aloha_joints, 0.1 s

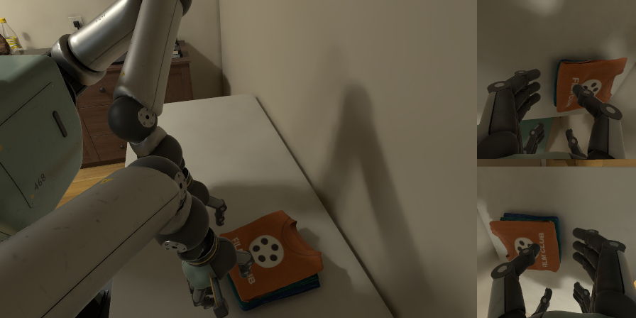R joints 122 44 -119 129 -62 1 -28, 474 -164 138, 23 13 -97, -91 -33 -26, 53, tips 0 -36 145, 23 34 147, 0 34 147, -23 35 147. L joints 124 -1 -111 117 -65 9 45, 422 -36 137, 25 4 -97, 91 32 25, 52, tips 0 36 145, 23 -34 147, 0 -34 147, -23 -34 147. Torso joints 636. Base. Camera 496 -426 666, 1 77 -64, 100 -2 -1
[2.160, -0.017, -1.943, 2.048, -1.127, 0.152, 0.786, 0.42, 0.000, 0.036, 0.145, 0.023, -0.034, 0.147, 0.000, -0.034, 0.147, -0.023, -0.034, 0.147, 2.128, 0.763, -2.083, 2.251, -1.083, 0.022, -0.482, 0.42, 0.000, -0.036, 0.145, 0.023, 0.034, 0.147, 0.000, 0.034, 0.147, -0.023, 0.035, 0.147, 0.636, 0.000, 0.000, 0.000]

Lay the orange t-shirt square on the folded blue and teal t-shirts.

[2.171, 0.038, -1.921, 2.012, -1.118, 0.248, 0.715, 0.42, 0.000, 0.036, 0.145, 0.023, -0.034, 0.147, 0.000, -0.035, 0.146, -0.023, -0.035, 0.147, 2.159, 0.724, -2.061, 2.181, -1.126, 0.158, -0.497, 0.42, 0.000, -0.036, 0.146, 0.023, 0.034, 0.146, 0.000, 0.035, 0.147, -0.023, 0.035, 0.147, 0.637, 0.000, 0.000, 0.000]
